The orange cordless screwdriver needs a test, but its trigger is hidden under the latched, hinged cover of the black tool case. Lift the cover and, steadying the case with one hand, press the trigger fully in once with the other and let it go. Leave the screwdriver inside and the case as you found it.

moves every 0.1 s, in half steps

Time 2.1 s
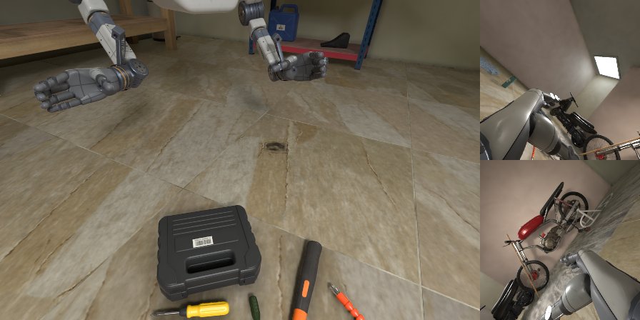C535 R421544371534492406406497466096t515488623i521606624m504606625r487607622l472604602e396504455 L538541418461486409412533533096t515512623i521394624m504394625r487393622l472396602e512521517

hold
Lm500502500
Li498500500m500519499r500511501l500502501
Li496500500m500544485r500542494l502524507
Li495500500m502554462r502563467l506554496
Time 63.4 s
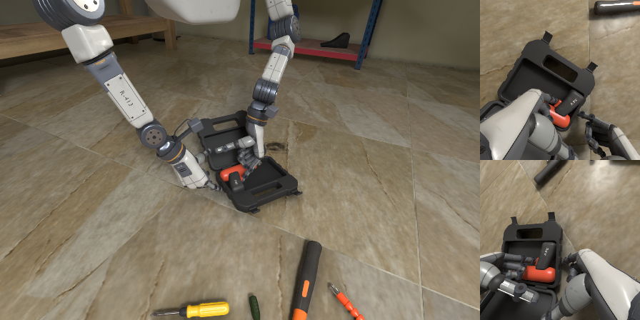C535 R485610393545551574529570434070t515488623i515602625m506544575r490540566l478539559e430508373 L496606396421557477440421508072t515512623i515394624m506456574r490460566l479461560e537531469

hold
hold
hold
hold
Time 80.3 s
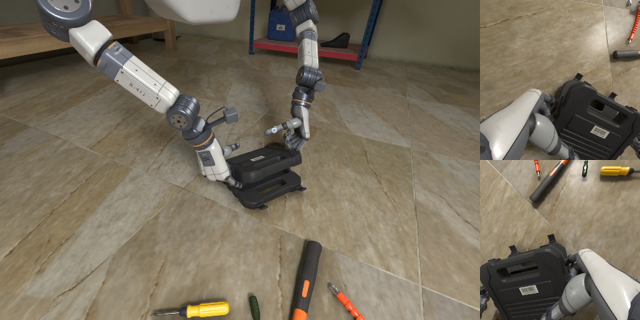C535 R502601386551556565505574432067t515488623i515596626m506544575r490540566l478539559e425512378 L532601412424556468436426523071t515512623i515396624m506456574r490460566l479461560e556521493

hold
Ri500498500
hold
hold
hold
hold
hold
hold
Ri500497501
hold
hold
hold
Ri500498500
hold
Ri500499500
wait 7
Ri499499500
hold
hold
hold
hold
hold
Rm500500499
Ri500498501
hold
hold
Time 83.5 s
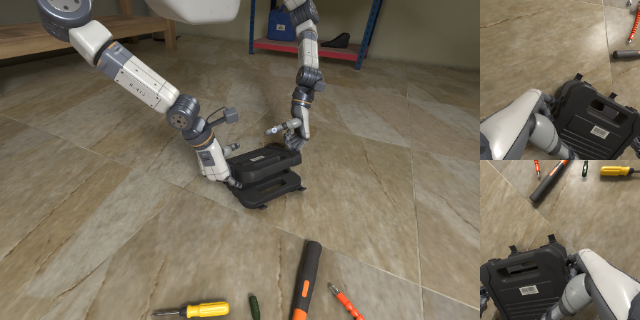C535 R502601386551556565505574433067t515488623i515596626m506544574r490540566l478539559e425512378 L532601412424556468436426523071t515512623i515396624m506456574r490460566l479461560e556521493

Ri500499500m500500501
hold
Ri500501499
hold
Ri500501500
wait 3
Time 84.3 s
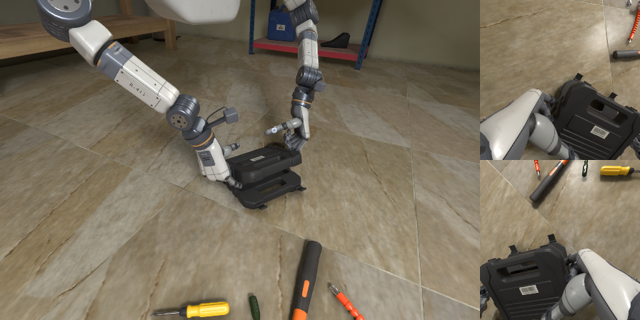C535 R502601386551556565505574433068t515488623i516597626m506544575r490540566l478539559e425512378 L532601412424556468436426523071t515512623i515396624m506456574r490460566l479461560e556521493

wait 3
Ri499501499
hold
hold
Ri500504499
Ri500507499
hold
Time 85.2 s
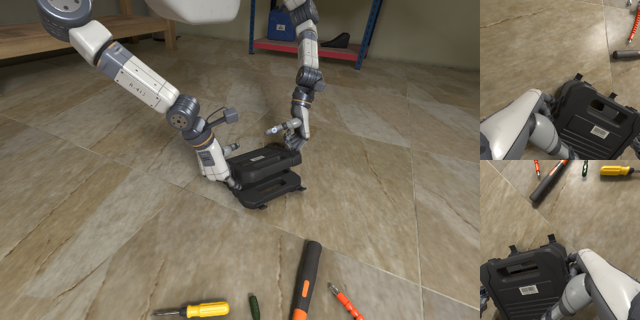C535 R502601386551556565505574433070t515488623i515602624m506544575r490540566l478539559e425512378 L532601412424556468436426523071t515512623i515396624m506456574r490460566l479461560e556521493

Ri500503499
hold
R494498495 L504498501
R483496486 L512496501
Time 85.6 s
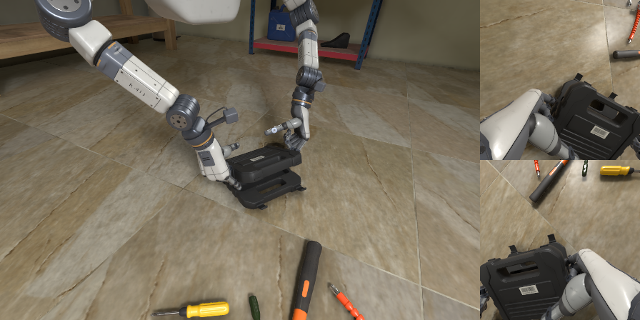C535 R501601386551556565505574433070t515488623i515601625m506544575r490540566l478539559e424511378 L532601413424556468436426522071t515512623i515396624m506456574r490460566l479461560e556521493

R478480480502504501500 L522478495502504501500
R482458478504510501500 L532456485503512502500
R494448482504512501500 L527448475502514504500
R507454491504512501500 L515454474502514504500
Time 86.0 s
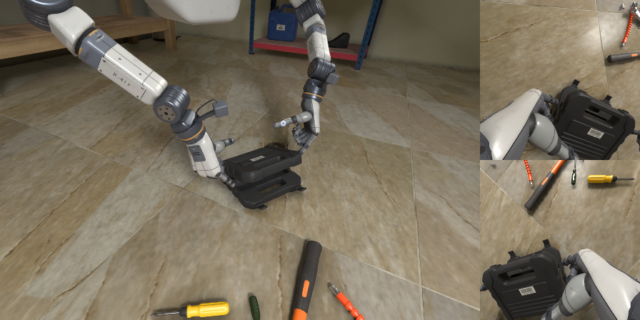C535 R498594382554555563501575434070t515488623i515601625m506544575r490540566l478539559e419506376 L538593410421555474439425526071t515512623i515396624m506456574r490460566l479461560e560518491

R518472504503508500500 L499472479502510504500
R523486510 L485486483
R515486517503498500500 L478486498502498501500
R505468522504494501500i501504499 L479468514500496503500i500499500
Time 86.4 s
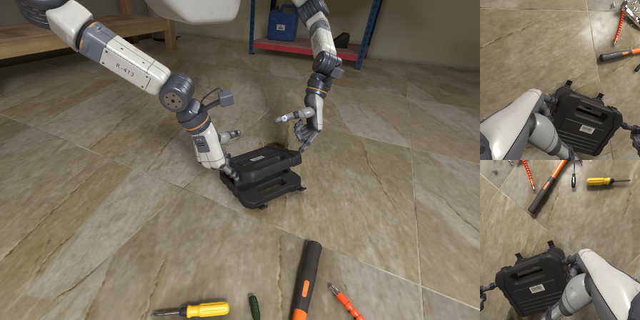C535 R501590382556555562498576435071t515488623i514603624m506544575r490540566l478539559e418506375 L536589407419554478441424527072t515512623i515394623m506456574r490460566l479461560e561517489

R498452529507490501500i502503499 L474454533501492506500
R490442535508486499500 L467444548504490508500i501504502
R479446542510486497500 L461446556504492508500i501506503
R469450552510488497500i502499501 L454452561503494510500i501508503
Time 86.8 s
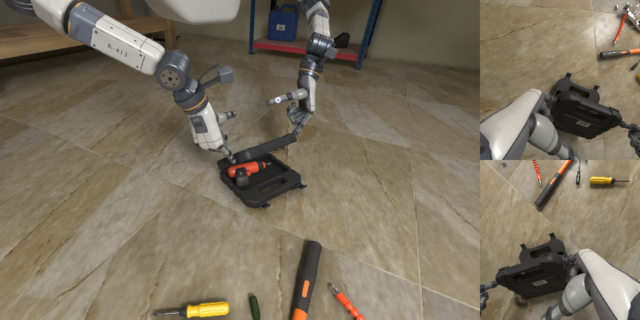C535 R497578390551552568502579438072t515488623i514606623m506544575r490540566l478539559e413500374 L531578416419553473442422521074t515512623i515390622m506456574r490460566l479461560e564512500

R462462561510490500500i503500500e465470503 L446462565503498512500i501508503e509464553
R454472568510494500500i503499501e464472507 L441472568503500512500i501509503e506464548
R449486572510496500500 L440488570503502510500i501509503
R445500576510496500500 L437500570503502510500i501509503
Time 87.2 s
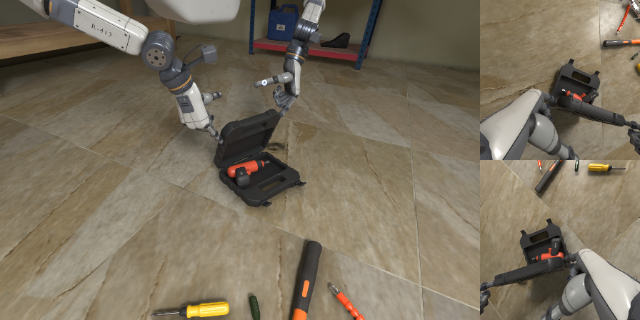C535 R487572402547550573503582442073t515487623i516608623m506544575r490540566l478539559e405494376 L521571431418550473445419518072t515512623i515394623m506456574r490460566l479461560e565504511

R448514576508498499500i501496501 L437514567
R452526574i501497501 L436526564
R455534569i501498501 L440536560
R462538561 L448542550i504501501
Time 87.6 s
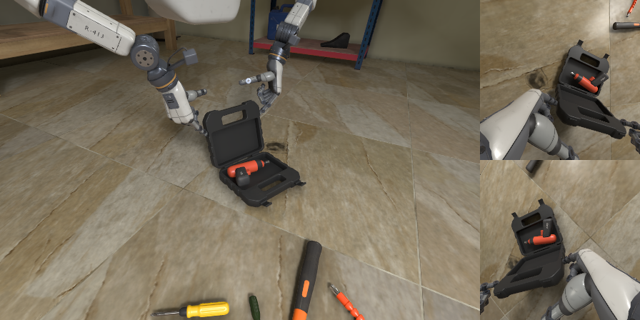C535 R476577417547548574502583444072t515488623i515605624m506544575r490540566l478539559e399494381 L510576446417549473446417516069t515512623i513398624m506456574r490460566l479461560e562502519

R474536546 L460538535
R483532535 L470530522i505500500
R490524525 L476522514498502503500
R493520522 L481518511i505502501
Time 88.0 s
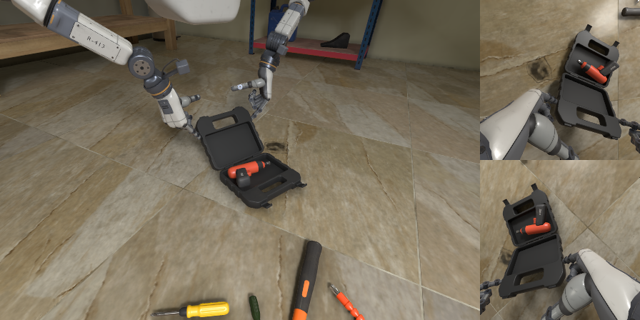C535 R471583423547548574502583444073t515488623i515607623m506544575r490540566l478539559e397498384 L505583452416548474447417517071t515512623i514394623m506456574r490460566l479461560e558504521

R496514518i503497501 L486512504498502503500i504505502
Ri503496502 L490504500i504507503
Li503508503
Ri501496502 Li502509503
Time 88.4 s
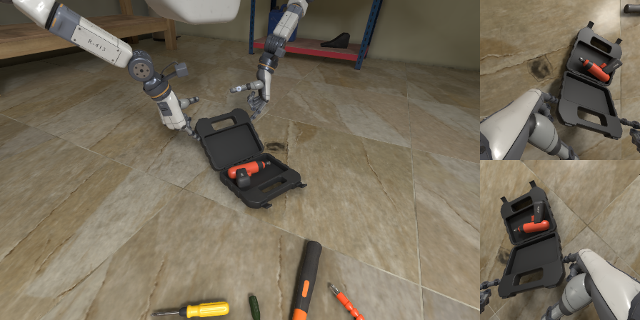C535 R470585424547549574502583444073t515488623i516607623m506544575r490540566l478539559e397499385 L504585453417549474446417517071t515512623i517395624m506456574r490460566l479461560e557504522

Li502510503
Ri500496501 Li501510503
Li501511503
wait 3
Li501511502
hold
Li500511502
Ri500499501
hold
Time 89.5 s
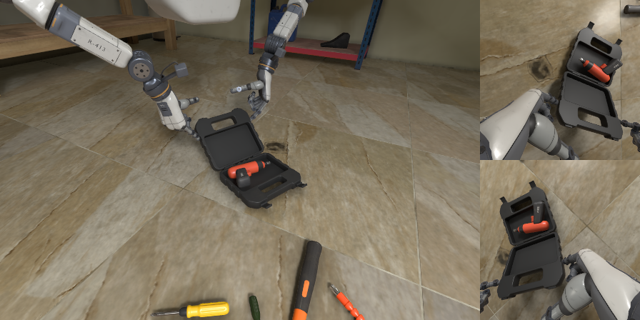C535 R470585424547549573502582444072t515488623i515605624m506544575r490540566l478539559e397499385 L505585453417549474446418517070t515512623i516398624m506456574r490460566l479461560e557505522

L487498497
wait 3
Ri501495502
hold
hold
Ri502494502
hold
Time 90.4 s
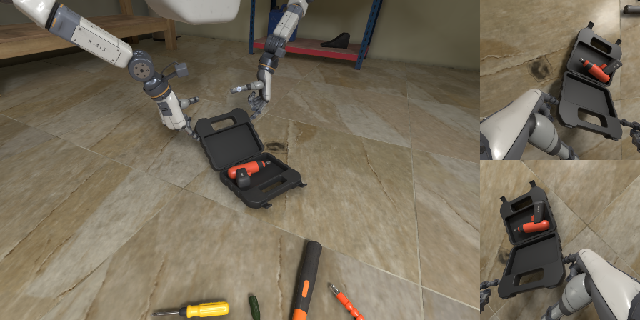C535 R470585424547549574503583444073t515488623i515607623m506544575r490540566l478539559e397499385 L505585453417549474446418517069t515512623i515398624m506456574r490460566l479461560e557505522

hold
hold
Ri501494502
hold
hold
Ri501493502
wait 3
Ri501493502
Ri501492502
Ri501491503
Ri501489503
Ri501488503
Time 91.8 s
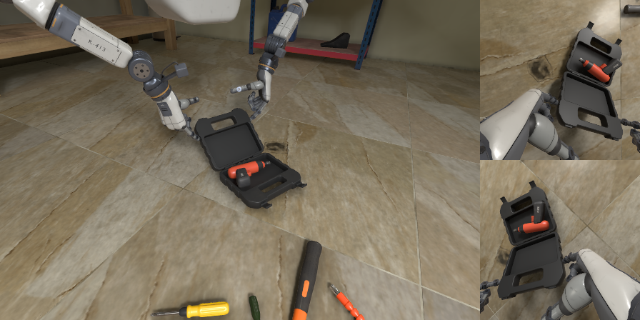C535 R470585424547549573502583444072t515488623i515605623m506544575r490540566l478539559e397499385 L504585453417549474446418517069t515512623i515398624m506456574r490460566l479461560e557505522

Ri501486503
Ri501487503
hold
hold
hold
hold
hold
Ri500488503
hold
hold
Li502511503
hold
Ri501488503
hold
hold
hold
hold
hold
hold
hold
Li501511502
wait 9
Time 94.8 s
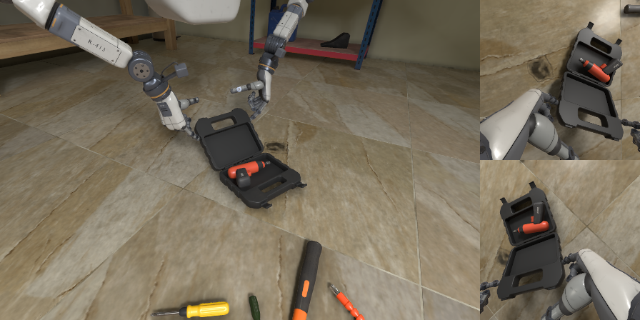C535 R470585424547549573502582443071t515488623i515603624m506544575r490540566l478539559e397499385 L505585453417549474446418517069t515512623i515398624m506456574r490460566l479461560e557505522

R491498508 L498494503
R476498504 L508492506
R470500499504500498500i501490502 L530500485500500503500
R471500495i501496501 L549512457504500498500
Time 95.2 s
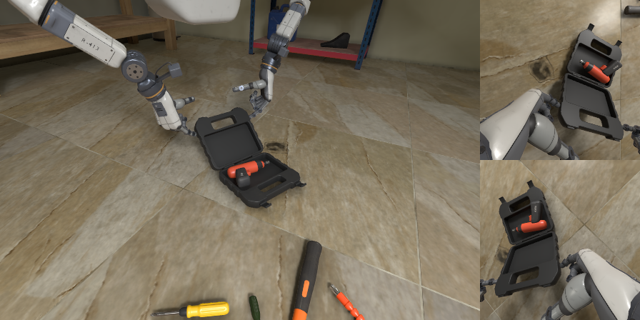C535 R466585424548547574503583445065t515488623i516592627m506544575r490540566l478539559e396496385 L508585453416548474447417517065t515512623i516408627m506456574r490460566l479461560e559503521

R481500495i500510498 L553520432508500496500i499495500
Ri499513497 L548524413508498496500i499488498
Ri499511497 L527522401505498497500i499488497e497554426
L507516394
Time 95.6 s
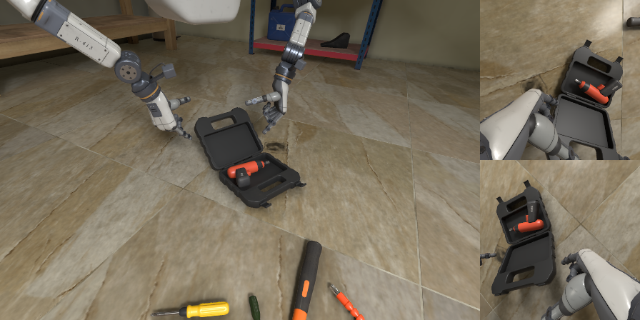C535 R464585423548547574504584445071t515488623i516604624m506544575r490540566l478539559e395495385 L517590435417551476445417513070t515512623i515398625m506456574r490460566l479461560e560512508

L493512393
L486510395
L482514400
L483522412
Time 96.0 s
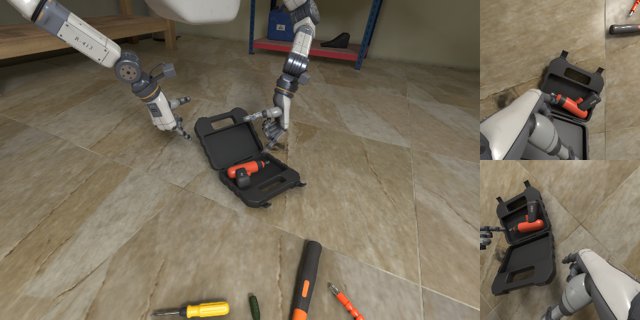C535 R464585423547547575504584445072t515488623i515605624m506544575r490540566l478539559e395495385 L514592412417551476445417512071t515512623i515395624m506456574r490460566l479461560e555522489

L481536437
L477548459
L478548480
L482540491
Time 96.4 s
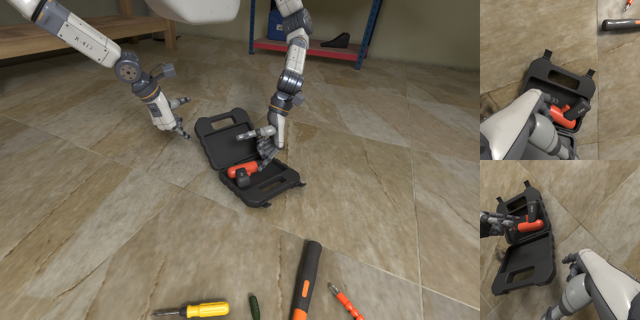C535 R464585423547547575504584445072t515488623i515605624m506544575r490540566l478539559e395495385 L509601402417551477445417513071t515512623i515395624m506456574r490460566l479461560e547527478

L488522506
L492508517
L494502521
L495500519e507496513
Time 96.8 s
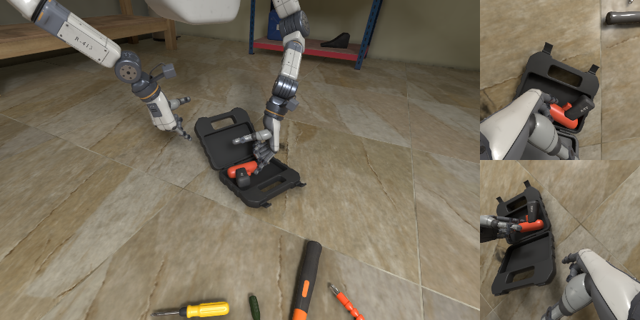C535 R464585423548547575504584445072t515488623i515605624m506544575r490540566l478539559e395495385 L507604404418552476445418512071t515512623i515395624m506456574r490460566l479461560e546528479

L496500518
L499500514
L500500510
L499500504
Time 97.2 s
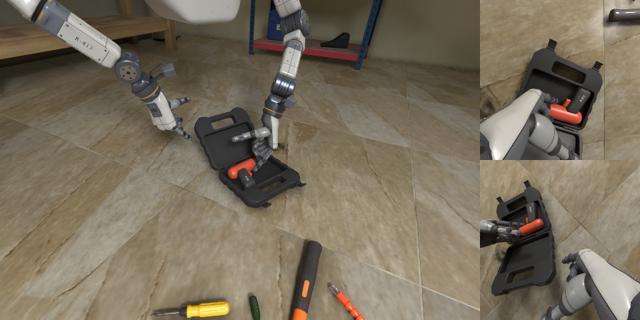C535 R464585423547547575504584445072t515488623i515605624m506544575r490540566l478539559e395494385 L507604407418552476445418512071t515512623i516394624m506456574r490460566l479461560e547528482

hold
hold
Li499500500
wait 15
Li499501500
hold
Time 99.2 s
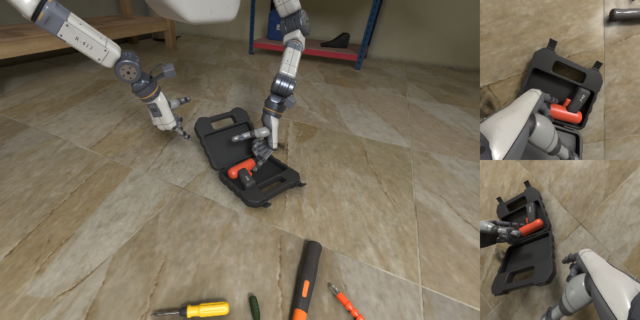C535 R464585423547547575504584445072t515488623i515605624m506544575r490540566l478539559e395494385 L506604407418552476445418512071t515512623i515394624m506456574r490460566l479461560e547528482

hold
hold
hold
hold
hold
hold
hold
Li501500500
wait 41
R498498499 L497500500
R498496499 L494500501
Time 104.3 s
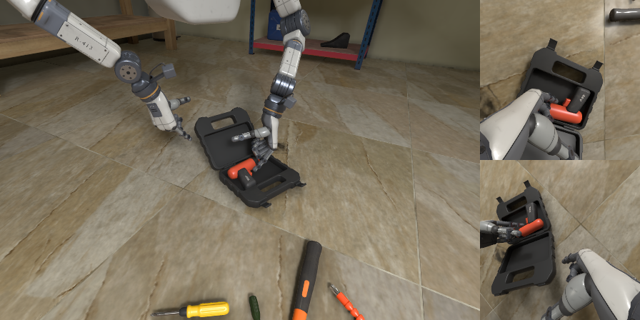C535 R464585423547547575504584445072t515488623i515605624m506544575r490540566l478539559e395494385 L506604407418552476445418512071t515512623i516394623m506456574r490460566l479461560e547528482

R500496500 L491500498
R500498500 L490500497i499500500
L499496494
L513486493
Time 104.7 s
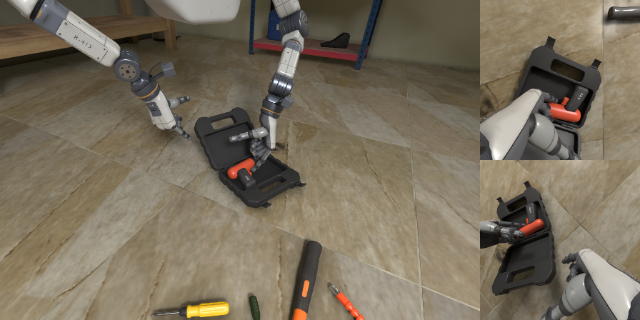C535 R464584423547547575504584445072t515488623i515605624m506544575r490540566l478539559e395494385 L505604407418552476445418512072t515512623i515393623m506456574r490460566l479461560e546528481

L528464499i500502501
L537446514
L537446544
L531456573
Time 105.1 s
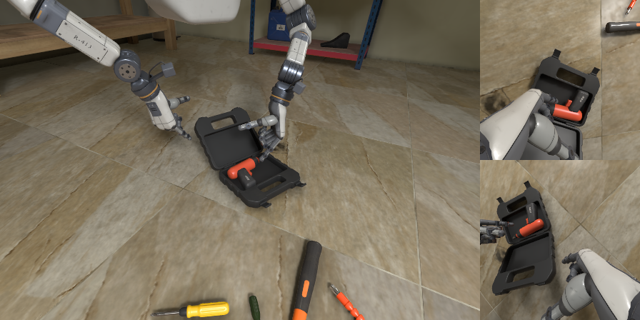C535 R464584423548547575504584445072t515488623i515605624m506544575r490540566l478539559e395494385 L512594411418552476444418512071t515512623i515395624m506456574r490460566l479461560e553524488

L524472593
L519484602
L515488604i500499500e528446578
L508486600
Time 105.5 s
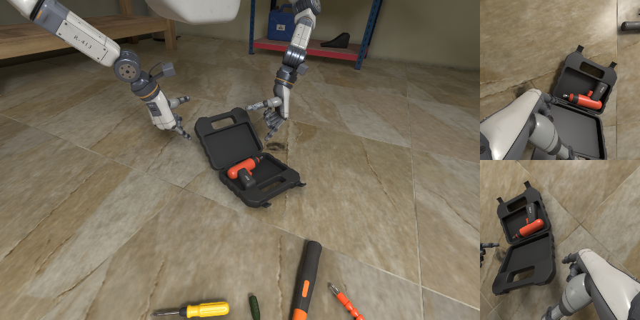C535 R464584423548547575504584445072t515488623i515605624m506544575r490540566l478539559e395494385 L517590432418552476444418512071t515512623i515395624m506456574r490460566l479461560e560514506

R500498500 L491486592498502503500
L473486586495502503500
R500500500 L462484577493502505500
L458484569493502505500
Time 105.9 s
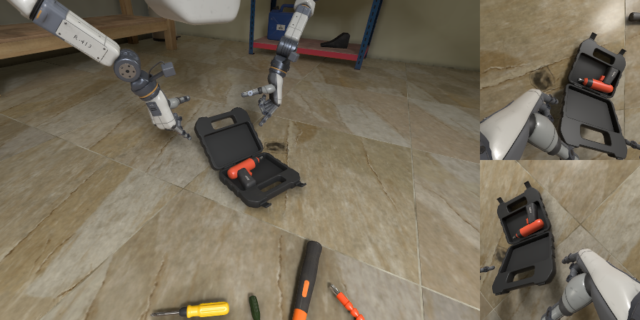C535 R463584423547547574503584445072t515488623i515605624m506544575r490540566l478539559e394494385 L512586451417549475446417515071t515512623i515396624m506456574r490460566l479461560e561503519

L465488551495502503500
L476490534496502502500
L489494517
hold
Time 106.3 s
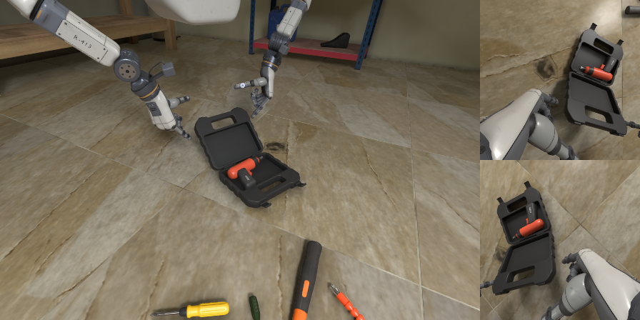C535 R463584423547547575504584445072t515488623i515605624m506544575r490540566l478539559e394494385 L507584459416547474448417518071t515512623i515396624m506456574r490460566l479461560e560499523

hold
hold
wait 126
R509504489499500502500
R521508476496502505500
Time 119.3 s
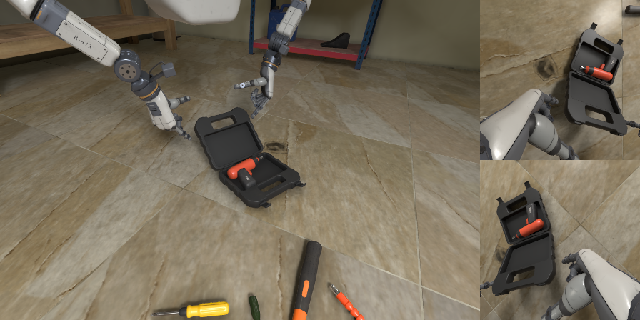C535 R464584423547547575503584445072t515488623i515605624m506544575r490540566l478539559e395494385 L507584459416547474448417518071t515512623i515396624m506456574r490460566l479461560e560499523

R539514457491504508500
R557522438487504513500e540530481
R569524432489504511500e555534475
R576526433490504510500
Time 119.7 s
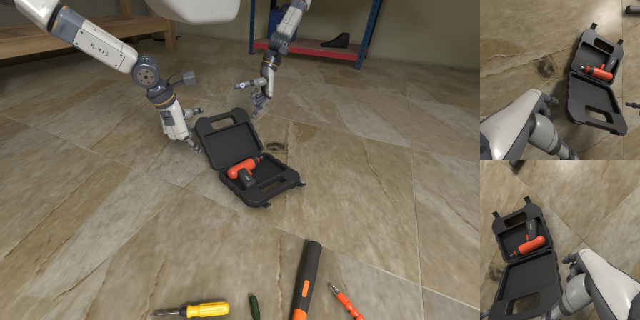C535 R474588412546555570496580440072t515488623i515605624m506544575r490540566l478539559e403500381 L507584459416547474448417518071t515512623i515396624m506456574r490460566l479461560e560499523

R582526438
R585526444
R577532461499500502500
R567538476
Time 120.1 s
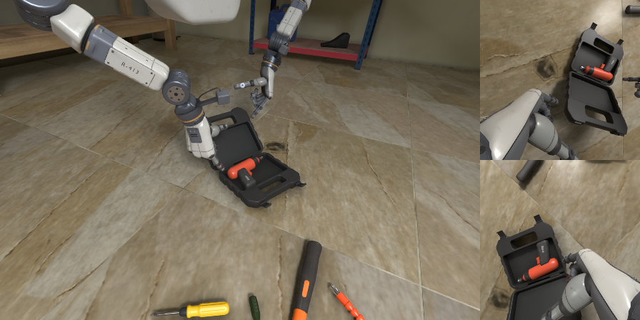C535 R493595398545559568493578438072t515488623i515605624m506544575r490540566l478539559e418508378 L507584459416547474448417518071t515512623i515396624m506456574r490460566l479461560e560499523

R548542494
R532540508
R515530517
R502516520
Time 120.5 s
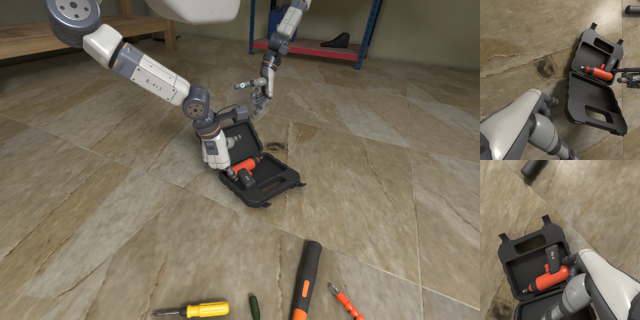C535 R501603399545559568492578438072t515488623i515605624m506544575r490540566l478539559e427515380 L507584459416547474448417518071t515512623i515396624m506456574r490460566l479461560e560499523

R494506518
R492502517
R492500517
R493500512
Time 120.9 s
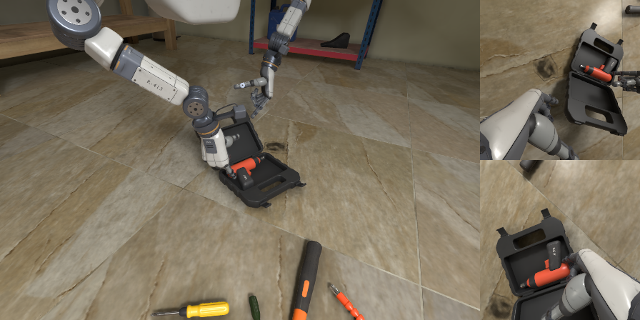C535 R500604403545559567492578437072t515488623i516606623m506544575r490540566l478539559e426516381 L507584459416547474448417518071t515512623i515396624m506456574r490460566l479461560e560499523

R497500508e500498497
hold
hold
Ri498497501
R499500502
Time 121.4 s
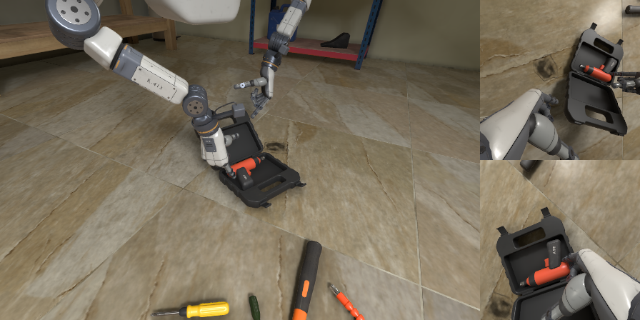C535 R499604403545559567492577437073t515488623i516608623m506544575r490540566l478539559e425516381 L507584459416547474448417518071t515512623i515396624m506456574r490460566l479461560e560499523

R501498493i497496501
R500490484
R485472478i498497501
R466454476i501500500
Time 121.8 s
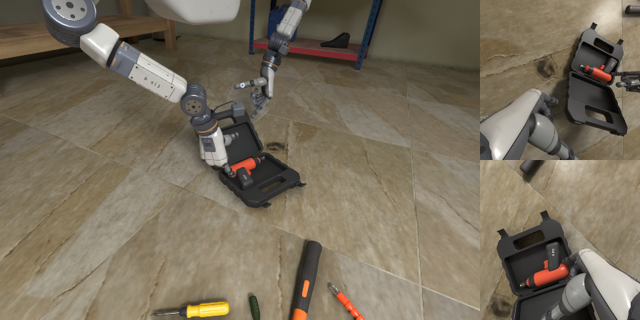C535 R498601401545559567492577437071t515488623i514604624m506544575r490540566l478539559e424513379 L507584459416547474448417518071t515512623i515396624m506456574r490460566l479461560e560499523

R442448495i501501500
R427454521i501502500
R419466541501500498500
R421474552505500497500
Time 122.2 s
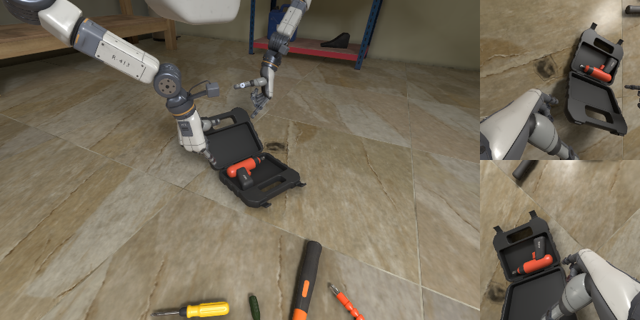C535 R483591404545559567492577437071t515488623i515604624m506544575r490540566l478539559e409504379 L507584459416547474448417518071t515512623i515396624m506456574r490460566l479461560e560499523

R430478557508498493500
R436478559509496492500
R440480560510496490500
R447482555511496489500
